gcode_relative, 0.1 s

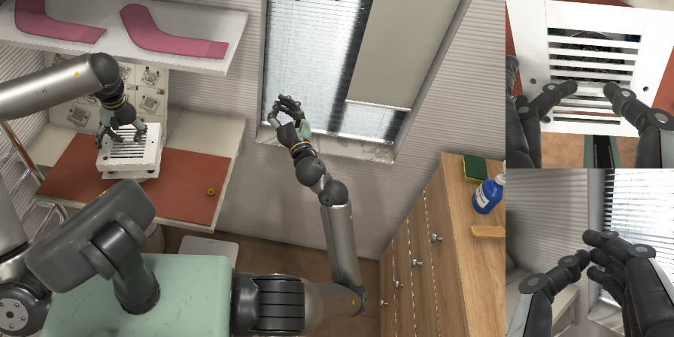R 635 -261 230, 95 30 10, 30 -95 7, 0, tips 0 -8 144, 23 2 146, 0 6 147, -23 2 146. L 560 172 154, 10 2 -99, 7 -100 -1, 27, tips 0 24 144, 23 -78 145, 0 -21 146, -23 -78 145. Base. Camera -184 -181 944, 63 -1 -77, 2 -100 2

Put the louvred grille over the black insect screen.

T2 G91 G1 X-0.2 Y0.5 Z-2.2 A0.0 B0.0 C0.0 S12.0
